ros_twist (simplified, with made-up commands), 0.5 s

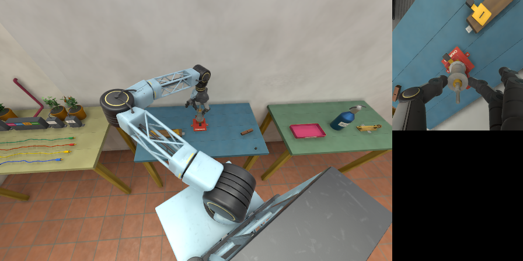R 620 -264 171, 0 0 -100, 96 28 0, 41, tips 0 -33 175, 30 100 174, 0 31 178, -30 100 174. Camera 3 163 925, 51 -33 -80, -54 -84 0

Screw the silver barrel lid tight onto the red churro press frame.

twist: {linear: {x: 0.001, y: 0.001, z: -0.001}, angular: {x: 0.00, y: 0.00, z: -1.52}}
gripper: {position: 0.026}
thumb: {thumb_x: 0.000, thumb_y: 0.000, thumb_z: 0.000}
index: {index_x: 0.000, index_y: -0.007, index_z: 0.004}
middle: {middle_x: 0.000, middle_y: 0.000, middle_z: 0.000}
ring: {ring_x: 0.000, ring_y: -0.002, ring_z: -0.001}
